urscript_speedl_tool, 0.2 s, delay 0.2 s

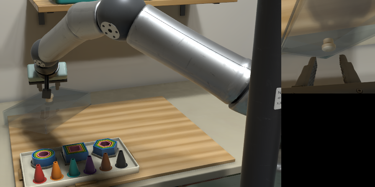R -292 422 1207, -17 68 71, -97 1 -24, 41. Base. Camera 537, 0 35 94, 100 0 0

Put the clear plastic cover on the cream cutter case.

speedl(in_tool([-0.004, -0.004, 0.009, 0.00, 0.00, 0.00]), a=5)
rq_move(160)
set_base([0.000, 0.000, 0.00])
